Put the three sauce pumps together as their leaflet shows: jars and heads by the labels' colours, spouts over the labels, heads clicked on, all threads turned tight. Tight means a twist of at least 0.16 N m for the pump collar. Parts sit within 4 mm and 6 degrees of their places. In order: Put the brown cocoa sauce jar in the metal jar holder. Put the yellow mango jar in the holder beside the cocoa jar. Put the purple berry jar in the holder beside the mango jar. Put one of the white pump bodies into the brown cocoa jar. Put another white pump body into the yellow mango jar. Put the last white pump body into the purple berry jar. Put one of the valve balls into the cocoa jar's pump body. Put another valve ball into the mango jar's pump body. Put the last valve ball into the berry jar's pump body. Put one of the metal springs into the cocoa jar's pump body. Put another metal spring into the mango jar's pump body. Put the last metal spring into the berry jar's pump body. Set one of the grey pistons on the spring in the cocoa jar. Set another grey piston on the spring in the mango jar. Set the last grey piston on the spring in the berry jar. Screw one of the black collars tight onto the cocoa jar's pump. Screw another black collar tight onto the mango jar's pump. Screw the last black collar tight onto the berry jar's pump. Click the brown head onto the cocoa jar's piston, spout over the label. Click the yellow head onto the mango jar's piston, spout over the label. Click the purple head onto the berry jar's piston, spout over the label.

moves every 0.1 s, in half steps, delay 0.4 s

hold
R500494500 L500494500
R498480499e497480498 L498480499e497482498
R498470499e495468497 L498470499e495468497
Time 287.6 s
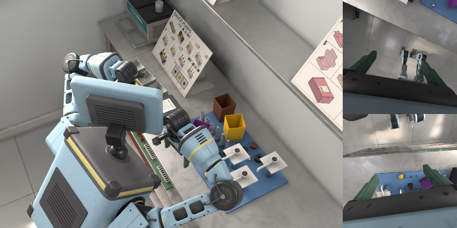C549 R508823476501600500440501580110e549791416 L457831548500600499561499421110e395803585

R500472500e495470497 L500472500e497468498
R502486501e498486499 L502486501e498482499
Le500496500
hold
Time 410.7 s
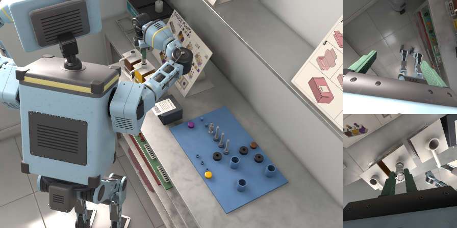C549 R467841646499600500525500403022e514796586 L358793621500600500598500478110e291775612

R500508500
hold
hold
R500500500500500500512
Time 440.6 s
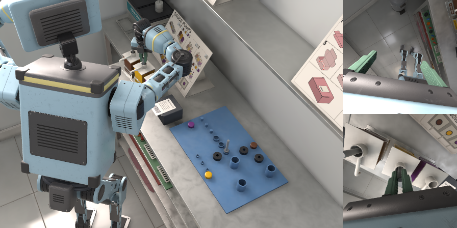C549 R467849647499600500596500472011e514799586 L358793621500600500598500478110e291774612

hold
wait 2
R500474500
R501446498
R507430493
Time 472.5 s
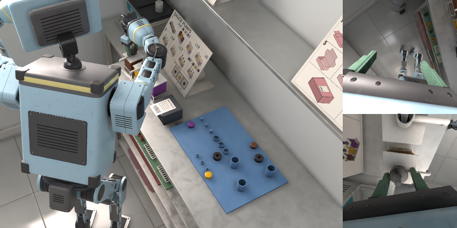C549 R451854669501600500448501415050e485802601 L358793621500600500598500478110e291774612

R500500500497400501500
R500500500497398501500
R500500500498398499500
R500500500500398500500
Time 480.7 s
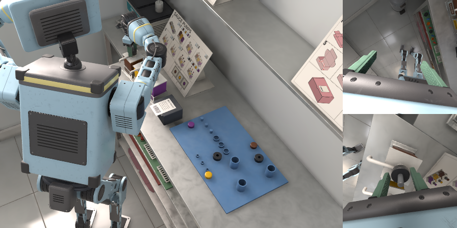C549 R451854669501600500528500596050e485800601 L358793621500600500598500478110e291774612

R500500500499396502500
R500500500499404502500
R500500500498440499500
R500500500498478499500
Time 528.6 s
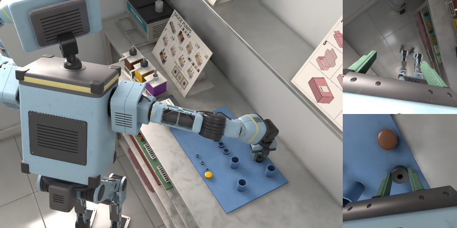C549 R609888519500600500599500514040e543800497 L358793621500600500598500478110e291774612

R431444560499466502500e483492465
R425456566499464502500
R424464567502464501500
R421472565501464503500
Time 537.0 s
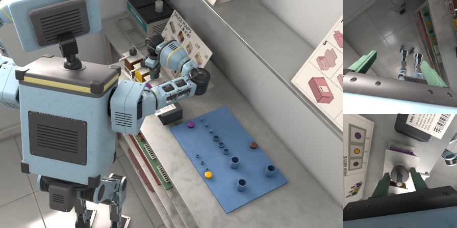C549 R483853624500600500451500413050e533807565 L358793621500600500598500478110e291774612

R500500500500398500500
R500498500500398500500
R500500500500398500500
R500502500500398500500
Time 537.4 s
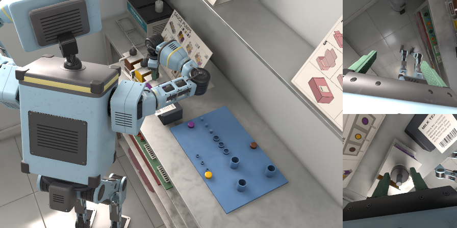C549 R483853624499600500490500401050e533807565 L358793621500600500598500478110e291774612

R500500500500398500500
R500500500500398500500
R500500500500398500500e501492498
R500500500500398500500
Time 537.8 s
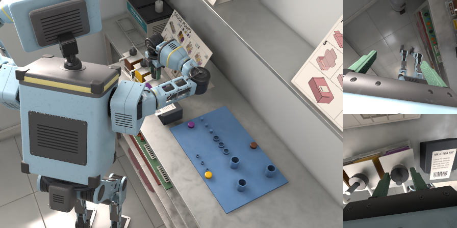C549 R483853624500600500562500422050e533805565 L358793621500600500598500478110e291774612

R502500501500398500500
R500502500500398500500
R500500500502400501500
R500498500500400500500
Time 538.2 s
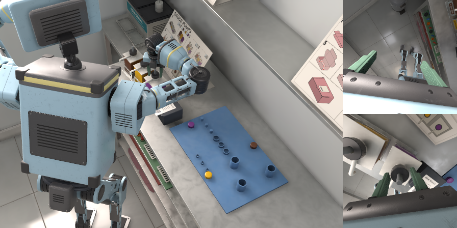C549 R483853624500600500599500488050e533805566 L358793621500600500598500478110e291774612

R500500500500398500500
R500500500500398500500e503490499
R500500500500398500500
R500498500499398502500
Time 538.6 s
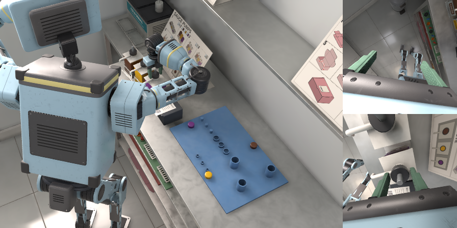C549 R483853624500600500580500560050e533805565 L358793621500600500598500478110e291774612

R500498500499398502500
R500502500500398500500
R500502500500398500500
R500500500500398500500
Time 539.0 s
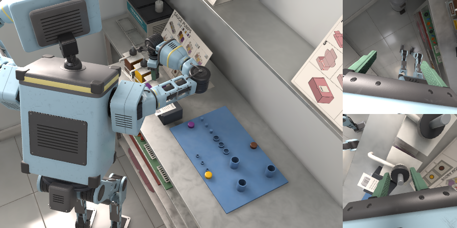C549 R483853624500600500515500599050e533804565 L358793621500600500598500478110e291775612

R500500500500398500500e500492500
R500500500500398500500
R500498500500406500500
R500500500500442500500
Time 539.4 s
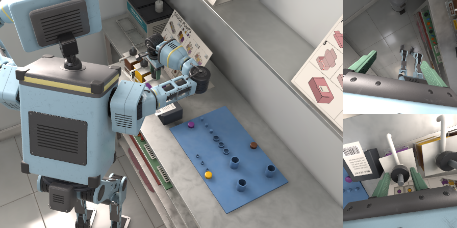C549 R483853624500600500442500581050e533804565 L358793621500600500598500478110e291775612

R500500500500480500500
hold
R500500500500500500486
hold
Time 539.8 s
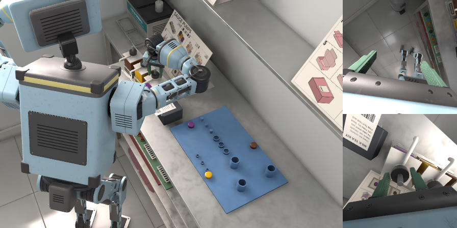C549 R483853624500600500403500524050e533803565 L358793621500600500598500478110e291774612

hold
hold
hold
R500500500500500500494
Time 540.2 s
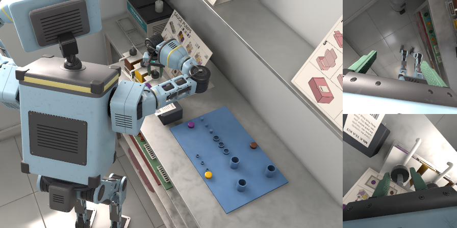C549 R483853624500600500402500520042e533803565 L358793621500600500598500478110e291774612

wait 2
R500500500500546500500
R500500500500592500500
R500500500500608500500e500498500
R500500500500610500500
R500500500500610500500
R500500500500610500500
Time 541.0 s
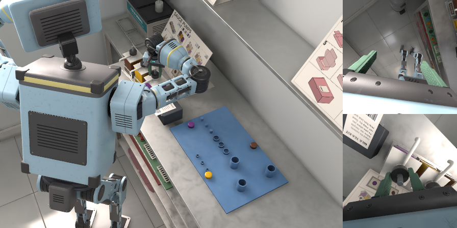C549 R483853624500600500406500533041e533803565 L358793621500600500598500478110e291774612

R500500500500610500500
R500500500500608500500e500498500
R500500500500608500500
R500500500500610500500
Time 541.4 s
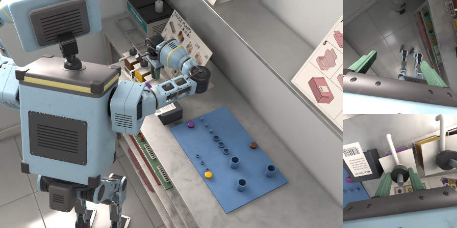C549 R483853624500600500460500592041e533804565 L358793621500600500598500478110e291774612

R498500499500610500500
R498500499500610500500e500498500
R498500499500610500500
R498500499499610502500
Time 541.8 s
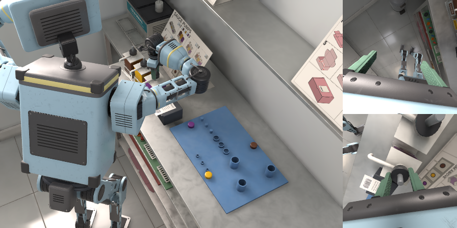C549 R483853624500600500540500591041e533804565 L358793621500600500598500478110e291774612

R498500499499608502500
R500500500499608502500e500500500
R500500500500610500500
R498500499500610500500
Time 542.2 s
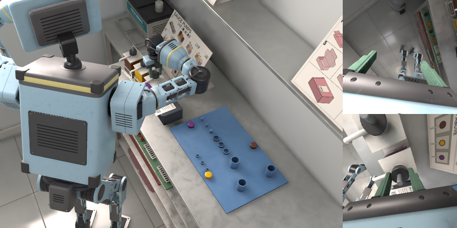C549 R483853624500600501595500531041e533804565 L359793621500600500598500478110e291774612

R498500499500610500500
R500500500500610500500e500500500
R500500500499610502500
R500500500499610502500
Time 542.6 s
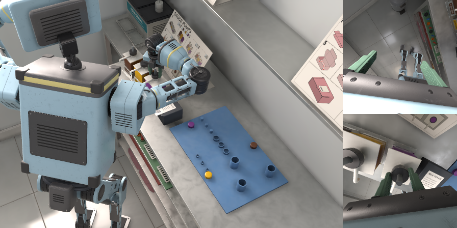C549 R483853624500600500587500452041e533805565 L358793621500600500598500478110e291774612

R498500499500610500500
R498500499500602500500e499500502
R500500500500562500500
R500500500500522500500
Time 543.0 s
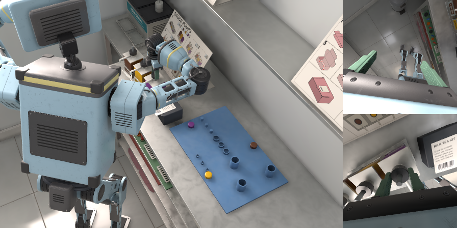C549 R483853624500600500523500403041e533806565 L358793621500600500598500478110e291774612

hold
hold
R500500500500500500510
R500500500500500500509
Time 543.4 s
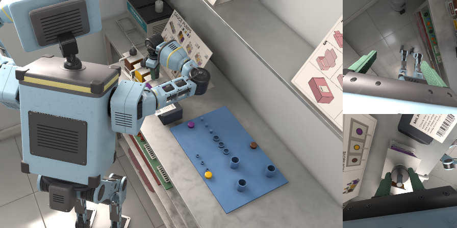C549 R483853624500600500457500410041e533806565 L358793621500600500598500478110e291774612

hold
hold
R500500500500492500500
R500500500500454500500
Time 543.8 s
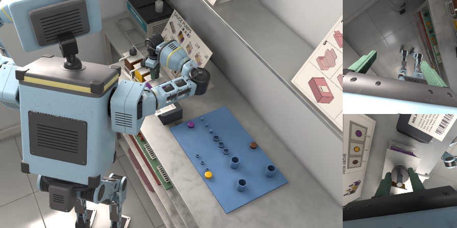C549 R483853624500600500455500411045e533806565 L358793621500600500598500478110e291774612

R500500500500416500500
R500500500500398500500
R500500500500394500500e503490499
R500500500500392500500
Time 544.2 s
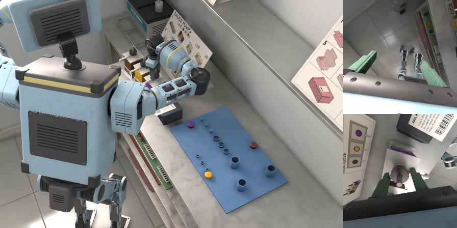C549 R483853624500600500457500410050e533806565 L358793621500600500598500478110e291774612

R500500500500392500500
R500500500500394500500
R500500500500394500500
R500500500500394500500
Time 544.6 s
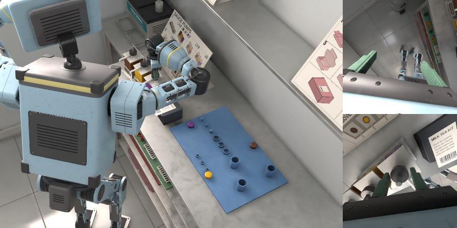C549 R483853624499600500526501404050e533806565 L358793621500600500598500478110e291774612

R500500500500394500500
R500500500500394500500e500492500
R500500500500394500500
R500500500500392500500
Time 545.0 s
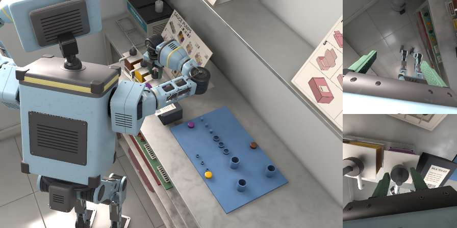C549 R483853624500600500588500453050e533805565 L358793621500600500598500478110e291774612

R500502500500392500500
R500500500500394500500
R500500500500394500500
R500500500499394502500e500494500
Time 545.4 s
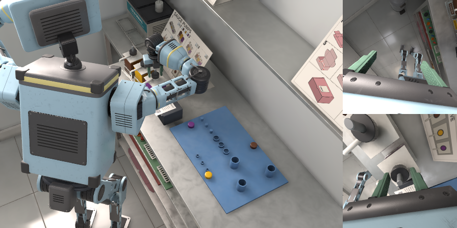C549 R483853624500600500595500531050e533804566 L358793621500600500598500478110e291774612

R500500500499394502500
R500498500500394500500
R500500500500392500500
R500500500500392500500
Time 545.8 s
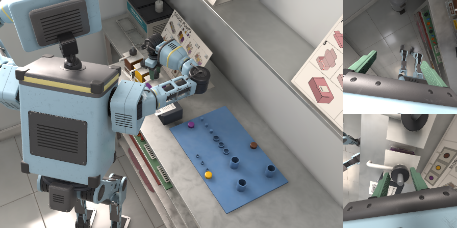C549 R483853624500600500543500590050e533805566 L358793621500600500598500478110e291774612

R500500500500394500500
R500500500500394500500e504490498
R500500500500402500500
R500500500500438500500
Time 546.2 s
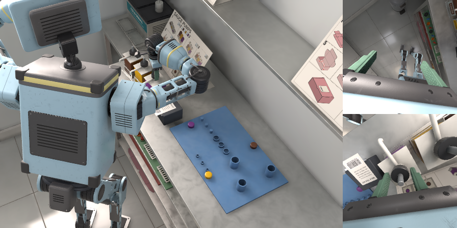C549 R483853624500600500455500589050e533804566 L358793621500600500598500478110e291774612

hold
hold
R500500500500500500485
hold
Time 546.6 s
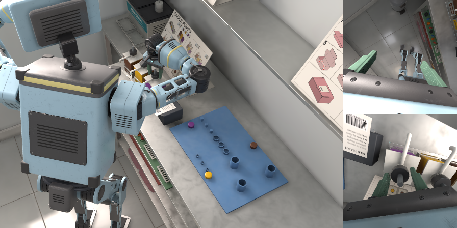C549 R483853624500600500409500541050e533803565 L358794621500600500598500478110e291775612

hold
hold
hold
hold
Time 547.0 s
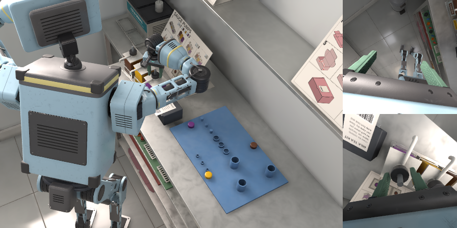C549 R483853624500600501405500531044e533803565 L358793621500600500598500478110e291774612

R501500498500546500500
R500500500500592500500
R500500500499608502500
R500500500499610502500
R500500500500610500500e500498500
R500500500500610500500
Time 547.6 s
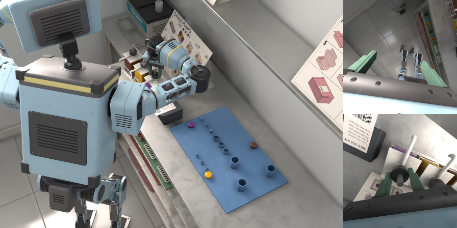C549 R483853624500600501410500544041e533803565 L358793621500600500598500478110e291774612

R500500500500610500500
R500500500500610500500
R498500499500610500500e499498502
R498500499500608500500
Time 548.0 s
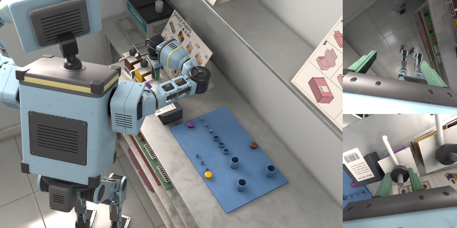C549 R483853624500600500472500596041e533804565 L358793621500600500598500478110e291774612

R498500499500608500500
R498500499500610500500
R498500499499610502500
R500500500499610502500e500498500
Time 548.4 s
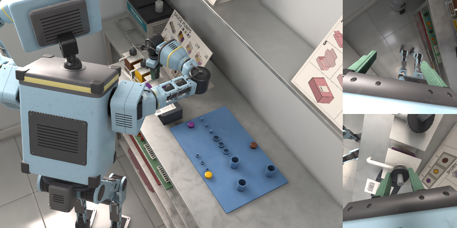C549 R483853624500600500552500585041e533804565 L359793621500600500598500478110e291774612

R500500500499610502500
R498500499500610500500
R498500499500610500500
R498500499500608500500e500500500
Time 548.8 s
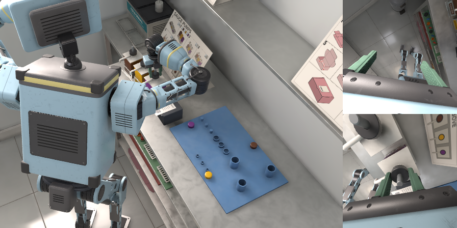C549 R483853624500600501598500520041e533805565 L359793621500600500598500478110e291774612

R500500500499608502500
R500500500499610502500
R500500500500610500500
R500500500498610499500e499498502
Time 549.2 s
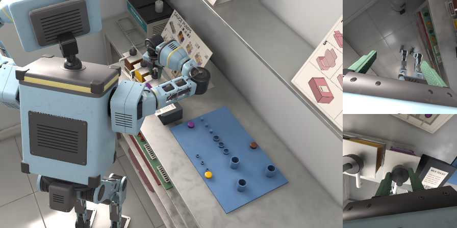C549 R483853624500600501581500441041e533806565 L358793621500600500598500478110e291774612

R500500500500610500500
R498500499500602500500
R498500499500564500500
hold
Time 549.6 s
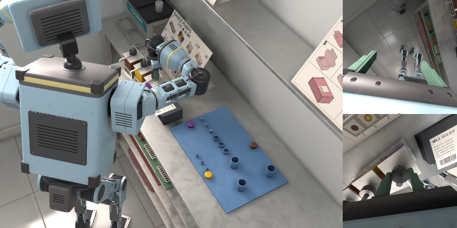C549 R483853624500600501511501401041e533807565 L359793621500600500598500478110e291774612

hold
hold
R500500500499500502510
hold
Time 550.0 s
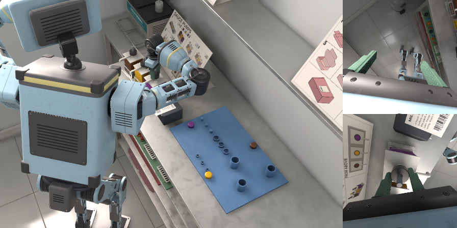C549 R483853624500600501446501416041e533807565 L359793621500600500598500478110e291774612

hold
hold
R500500500500476500500
R500500500500434500500
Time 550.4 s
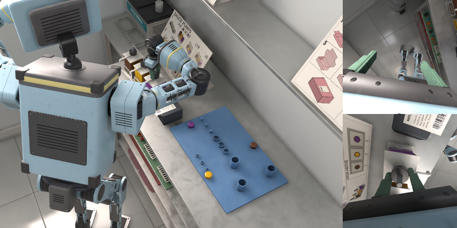C549 R483853624500600501445500417048e533807565 L358793621500600500598500478110e291774612

R500500500500406500500
R500500500500398500500e503490499
R500500500500396500500
R500498500501396498500
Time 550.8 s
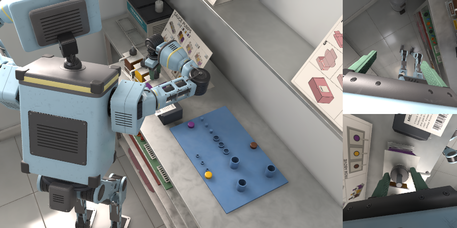C549 R483853624499600500451500413051e533807565 L358793621500600500598500478110e291774612

R500498500500396500500
R500500500500396500500
R500500500500396500500
R500500500500396500500
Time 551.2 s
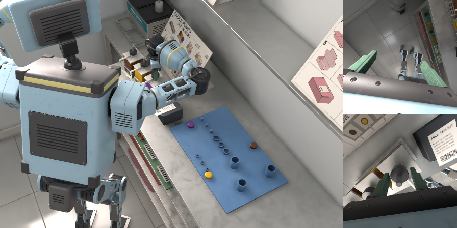C549 R483853624499600500523500403051e533806565 L358793621500600500598500478110e291774612

R500500500500396500500e501492498
R500502500500396500500
R500500500502396501500
R500500500499396502500
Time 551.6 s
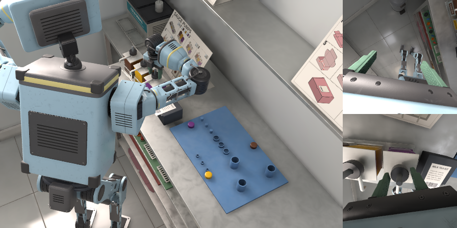C549 R483853624500600500585500448051e533806566 L358793621500600500598500478110e291774612

R502498501500396500500
R500500500500396500500
R500500500500396500500e504492498
R500500500500396500500
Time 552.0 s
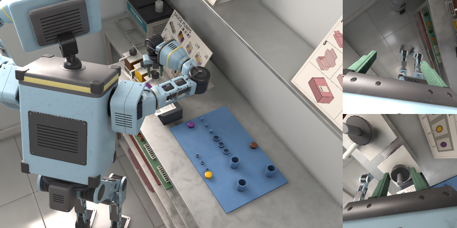C549 R483853624500600500597500524051e533805565 L358793621500600500598500478110e291774612

R500500500500396500500
R500500500499396502500
R500500500499396502500
R500500500500396500500
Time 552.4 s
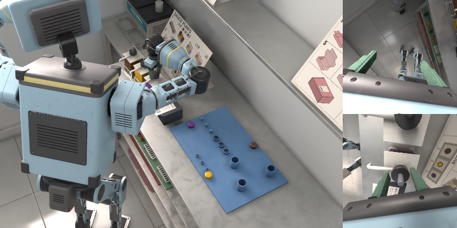C549 R483853624500600500552500586051e533804566 L358793621500600500598500478110e291774612

R500500500500396500500e501494498
R500500500500396500500
R500500500500396500500
R500502500500396500500
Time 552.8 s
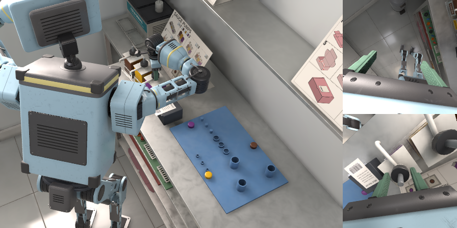C549 R483853624499600500475500597051e533804565 L358793621500600500598500478110e291774612

R500500500500396500500
R500500500500396500500
R500500500500420500500e499494502
R500500500500462500500
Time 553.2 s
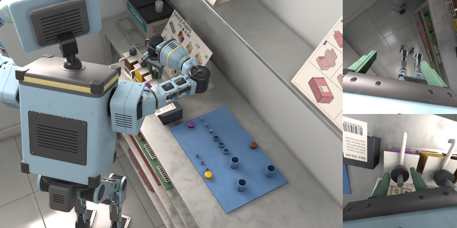C549 R483853624500600500409500542051e533804565 L358793621500600500598500478110e291774612

hold
hold
R500500500500500500482
hold
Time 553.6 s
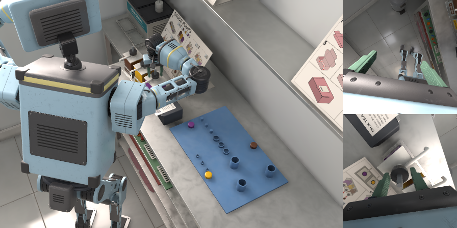C549 R483853624500600500402500481051e533803565 L358793621500600500598500478110e291774612

hold
hold
hold
hold
